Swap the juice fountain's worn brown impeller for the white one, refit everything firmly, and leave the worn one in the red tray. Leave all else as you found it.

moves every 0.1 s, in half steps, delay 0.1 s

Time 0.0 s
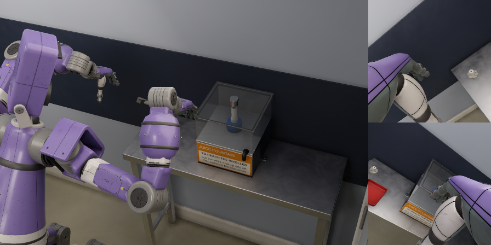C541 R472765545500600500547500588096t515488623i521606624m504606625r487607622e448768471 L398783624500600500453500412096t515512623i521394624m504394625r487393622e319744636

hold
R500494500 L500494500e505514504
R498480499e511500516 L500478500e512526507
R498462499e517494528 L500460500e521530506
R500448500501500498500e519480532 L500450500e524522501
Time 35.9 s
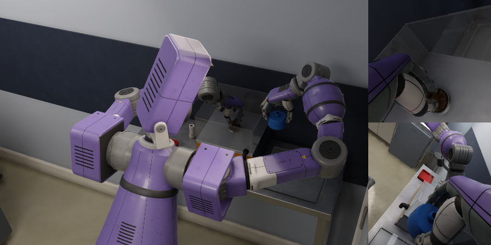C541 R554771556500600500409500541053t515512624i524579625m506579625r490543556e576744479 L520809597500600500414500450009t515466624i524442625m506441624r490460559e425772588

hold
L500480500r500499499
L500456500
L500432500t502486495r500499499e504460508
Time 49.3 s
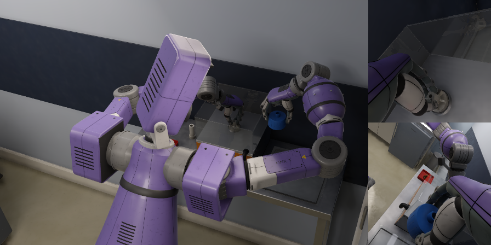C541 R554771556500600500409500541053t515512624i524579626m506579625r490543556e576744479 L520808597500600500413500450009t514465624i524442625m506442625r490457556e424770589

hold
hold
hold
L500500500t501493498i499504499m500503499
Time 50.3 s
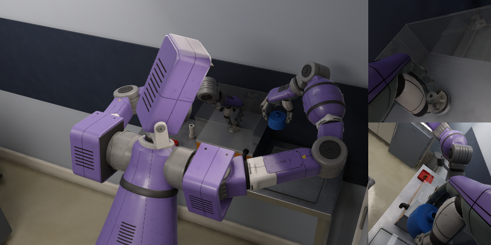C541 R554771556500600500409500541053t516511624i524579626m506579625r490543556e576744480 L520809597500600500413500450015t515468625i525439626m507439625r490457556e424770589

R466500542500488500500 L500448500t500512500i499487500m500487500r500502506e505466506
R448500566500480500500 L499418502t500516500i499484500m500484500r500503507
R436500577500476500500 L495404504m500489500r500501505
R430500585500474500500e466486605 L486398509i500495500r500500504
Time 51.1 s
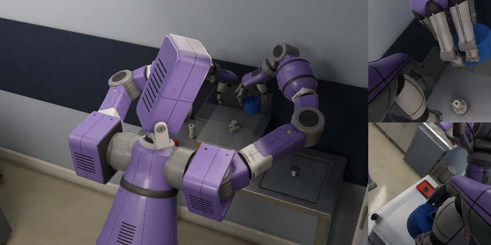C541 R533772581500600500401500515053t516511624i524579626m506579625r490543556e565742512 L514779600500600500414500449051t514486625i524421626m507421625r490460566e421754592

R444554568501480498500 L410488552499494502500
R463580545501488498500e461530548 L407504553499494502500
R479598527503492500500e483542519 L410520552500494500500
R494606511e499548504 L418542548500494500500
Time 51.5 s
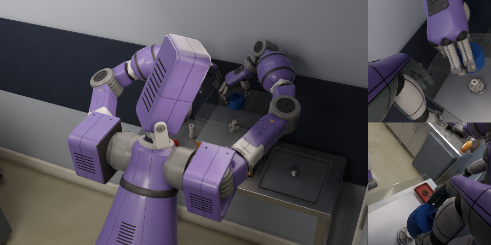C541 R522782595500600499400500500053t516511624i524579626m506579625r490543556e553745528 L496776611500600500416500445051t514486625i524421626m507421625r490460566e405753592

R499600502e504548498 L430564540
R501578498t500526496 L448584528500496500500
R500554500 L465598519
R500524500 L483604509
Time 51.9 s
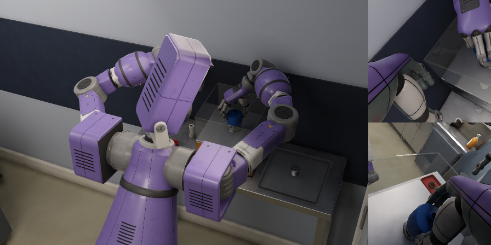C541 R521803596500600500400500499053t515512624i524579626m506579625r490543556e552756528 L480791620501600500419500442051t514486625i524421626m507421625r490460566e388762588

R500508500 L495606504
L500610500
L500604500e497538490
L500588500
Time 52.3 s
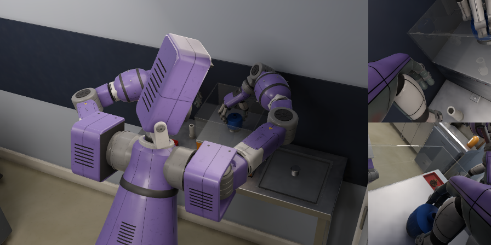C541 R521805597500600501400500499053t515512624i524579626m506579625r490543556e552757528 L479810621501600500419500442051t514486625i524421626m507421625r490460566e387770586

L500564500
L501536498
hold
hold
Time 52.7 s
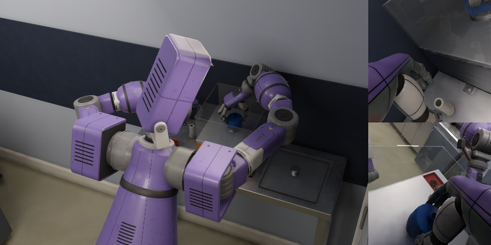C541 R521805597500600501400500499053t515512624i524579626m506579625r490543556e553757528 L479824621501600500419500442051t514486625i524421626m507421625r490460566e387775584

hold
R498506499
R497514498
R497516498
R500514500500506500500
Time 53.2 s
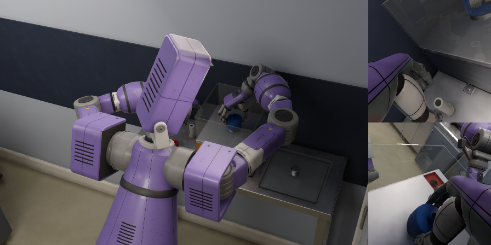C541 R521807596500600501400500499053t515512624i524579626m506579625r490543556e553758528 L479824621501600500419500442051t514486625i524421626m507421625r490460566e387775584

R500508500500530500500
R500504500499560502500t502525496i499489498e545496451
R500504500500586500500
R501504498500600500500e555474431
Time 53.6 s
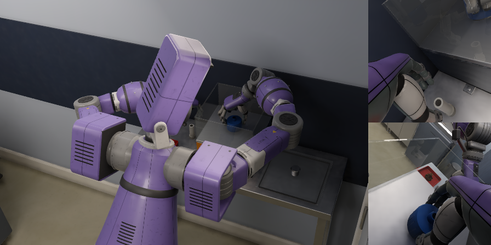C541 R520808596500600500402500519053t514511624i524578626m506579625r490543556e557758523 L479824621501600500419500442051t514486625i524421626m507421625r490460566e387775584

R501504498500596500500t503527495e541460443
R501504498500586500500
R500504497502580501500
R500504497500578503500
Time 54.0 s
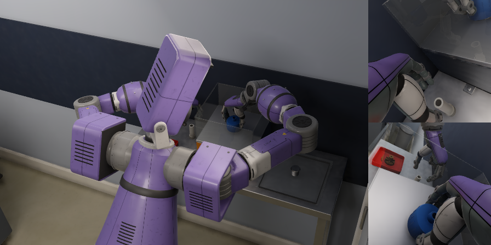C541 R521809597501600500436501577053t514512624i524579625m506580625r490543556e565751512 L479824621501600500419501442051t514486625i524421626m507421625r490460566e387775584

R500504497499576502500e501490498
R500504497498580499500t505525496i499487498m499485496
R498504496498590499500 L498500499
R500504497500600500500
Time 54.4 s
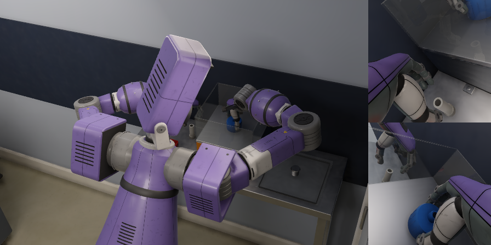C541 R521809596500600500486500599052t514513624i524580625m506581626r490543556e566748511 L479825621501600500419500442051t514486625i524421626m507421625r490460566e387776585

R497504498500608500500e457500560
R497504498498612499500
R497504498498616499500
R497504498500614497500e428514576
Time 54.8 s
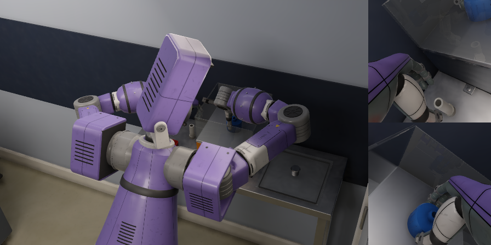C541 R521809597499600500558501582052t516513624i524580625m506581625r490543556e559748522 L479824621501600500419501442051t514486625i524421626m507421625r490460566e387775584

R497504498500604497500t501525495m500484496
R497504498498590499500e433496555
R497504498497570500500e444480540
R497502498498554499500
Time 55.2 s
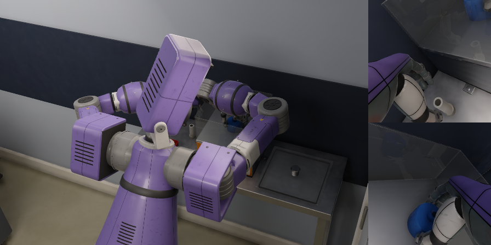C541 R521810597499600501598500521052t516513624i525580625m506581625r490543556e545750535 L479824621501600500419500442051t514486625i524421626m507421625r490460566e387775584

R497502498498546499500e462494524
R497502498497542500500e464490521
R497502498497530500500
R496502495498520499500t507524496i496486498
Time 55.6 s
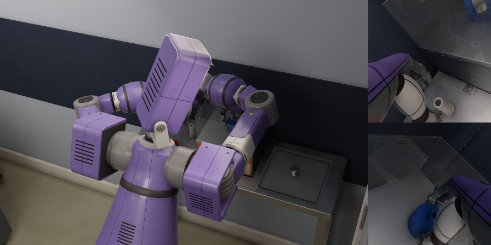C541 R521810597500600500599500487052t512513624i526579625m506581625r490543556e537747540 L479824621501600500419500442051t514486625i524421626m507421625r490460566e387775584

R496502495500514500500t510523496i496487498
R500500500500496500500
Rt513523496
hold
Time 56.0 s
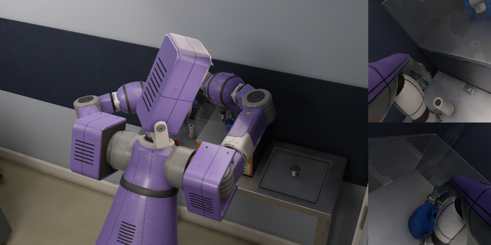C541 R521810597500600501598500482052t510513624i526579625m506581625r490543556e536747540 L479825621501600500419500442051t514486625i524421626m507421625r490460566e387775584

hold
hold
R498498499t508515499i497492499m500491498 L497520500t501495500i500505500m500504500
Rt501502500i499499500m500498500 L496538499t501489500i500510500m500510500
Rt500499500i500501500m500501500 L496548499t500488500i500512500m500512500
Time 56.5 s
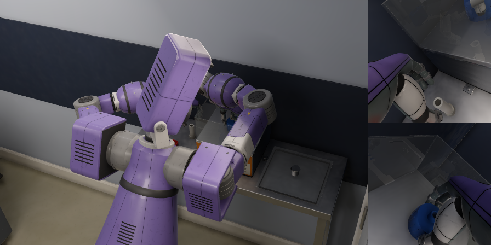C541 R521810597500600501599500484052t512513624i526579625m506580625r490543556e537747540 L478825621501600500419501442049t515485625i524422626m507421625r490460566e387775584

Rt500499500i500501500m500501500 L497544498t500488500i500513500m500512500
Rt501498500i500502500m500502500 L498538499t500489500i500513500m500512500
R500496500500500500500t500498500i500502500m500502500 L500530500t500489500i500506500m500508500
R500482500500484500500t501494500i499507500m500506500r500499503 Lt500496500i500505500m500506500
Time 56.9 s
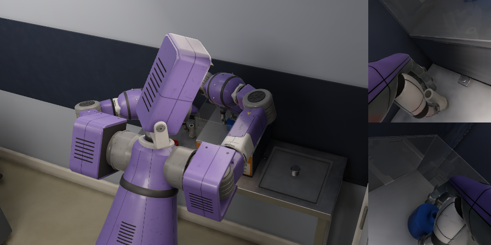C541 R521810597500600501599500483057t511511624i526582625m506583626r490543556e536747540 L478835621501600500419500442018t515470625i524438626m507437625r490460566e387779583

R500464500500464500500t502495500i498506500r500498506 L498508499t500495498i499505499m500502499
R500446500500448500500t503497500i498503500m500502500r500497507 Lt502485494i498509496m499506496r500500498
R502432501500436500500r500499506e543446463 Lt503477491i497512495m499510495r500500497
R503428500499430502500t502501500r500500504e548446454 Lt503476491r500500497
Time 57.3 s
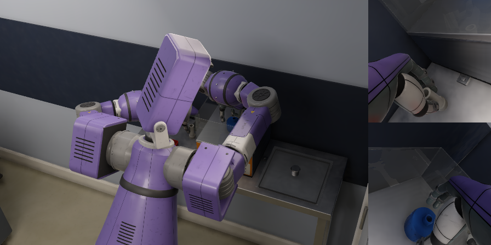C541 R521803597500600501600500506068t513506624i524588625m506588626r490541561e541742537 L478836621501600500419501442014t515469625i524441626m506440625r490460565e387780582

R503428500499428502500e549452449 Lt503476490i498513495m500511495r500500497
R506432495500428500500e551462443 Lt503475490i498514495r500500497
R514432491500430500500r500500501e553470437 Lm499511495
R527438481499430502500e562480422 Lr500499497
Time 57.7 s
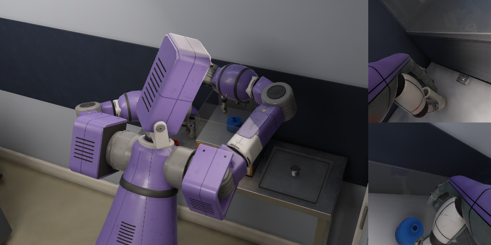C541 R522786596500600500581500559066t515506624i524587625m506587626r490541565e553730523 L478837621501600500419501442012t515467624i524441625m507440625r490460561e387780582

R544444468499430502500
R568458454500438500500
R585476441500448500500 Lr500499498
R594490433500458500500e559526376
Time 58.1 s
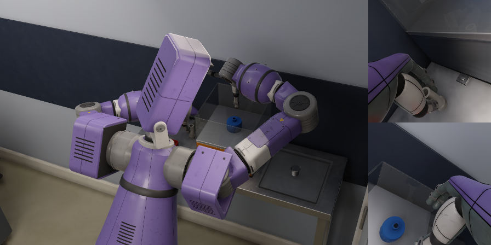C541 R530777590500600500549500587066t515506624i524587625m506587626r490541566e564730508 L478837621501600500419501442012t515467624i524441626m506440625r490459558e387780582

R594498433499466502500
R595500434499470502500 L500502500r500499499
R595504434498470499500
R595512434498470499500
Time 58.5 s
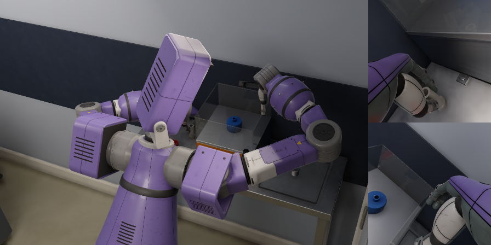C541 R550775576499600500524500597066t515506624i524587625m506587626r490541566e574736484 L478837621501600500419501442012t515467624i524441626m506440625r490458556e387780582

R590526438498472499500
R581552443500474500500
R566574452500478500500
R547594468498486499500
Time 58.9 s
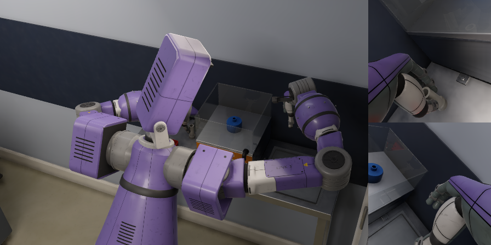C541 R570783562500600500502500600066t515506624i524587625m506587626r490541566e576746463 L478836621501600500419501442012t515467624i524441626m506440625r490457556e387780582

R526606482498492499500e500522477
R512616491e500516493
R505618496
R500618500
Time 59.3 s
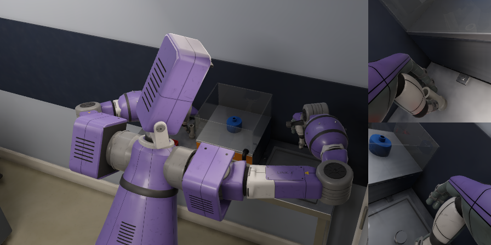C541 R575802558500600499496501600066t515506624i524587625m506587626r490541566e576749460 L478837621501600500419501442012t515467624i524441626m506440625r490457556e387780582

R499614502
R499596502
R500574500
R500542500
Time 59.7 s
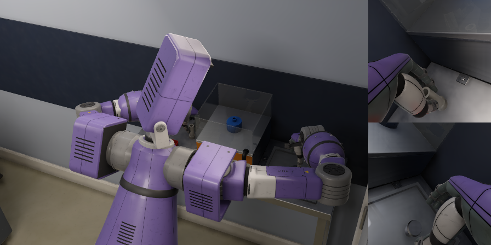C541 R575825558500600499496501600066t515506624i524587625m506587626r490541566e576754464 L478837621501600500419501442012t515467624i524441626m506440625r490457556e387780582

hold
Li497515494
hold
hold
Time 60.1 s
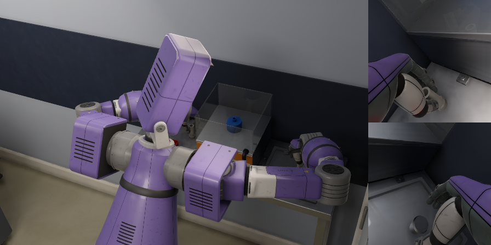C541 R575830558500600499496501600066t515506624i524587625m506587626r490541566e576756465 L478837621501600500419501442012t515467624i525441625m506440625r490457556e387780582

hold
R500516500t500507500i500494500m500494499 L500472500
R500532500t500512500i500488500m500489499 L500442500
R500542500t500513500i500488500m500488500 L502408501e493458512
R498540499t500511500i500488500m500489500 L502392501e496450515
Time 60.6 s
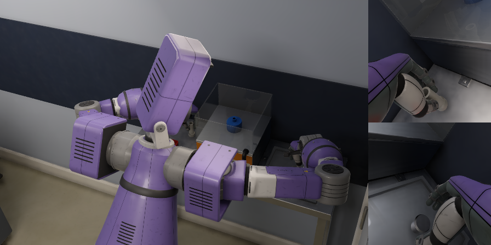C541 R575834558500600499497501600050t515515624i524579625m506579625r490541566e576757466 L478829621501600500419501442012t515467624i525441625m506440625r490457556e386776584

R500532500t500509500i500488500m500489500 L500382500e499448514
R500524500t500509500i500488500m500488500 L500382500
R500512500t500509500i500495500m500495500 L500384500
Rt500503500i500496500 L503384500
